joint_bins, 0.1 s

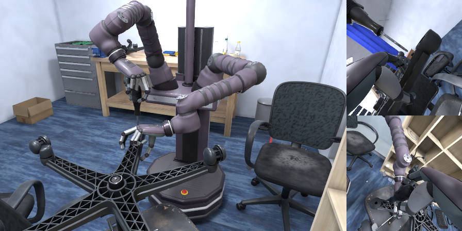R joints -33 47 -28 61 37 73 -83, 650 -9 1079, -1 -1 -100, 6 100 -1, 27, tips 16 20 140, 24 64 141, 6 61 140, -9 36 58, -23 35 52. L joints 38 72 61 89 -6 13 -99, 723 2 883, 46 -45 -77, -19 80 -57, 69, tips 15 0 139, 24 -84 141, 6 -84 140, -9 -32 70, -23 -31 63. Torso joints 540. Camera 1365 404 1370, -86 -32 -41, -34 94 0

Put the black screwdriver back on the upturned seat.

128 128 128 128 128 128 128 28 128 128 128 128 128 128 128 128 128 128 128 128 128 128 128 128 128 128 128 128 128 128 154 128 128 128 128 128 128 128 128 128 128 128 128 128 128 128 128
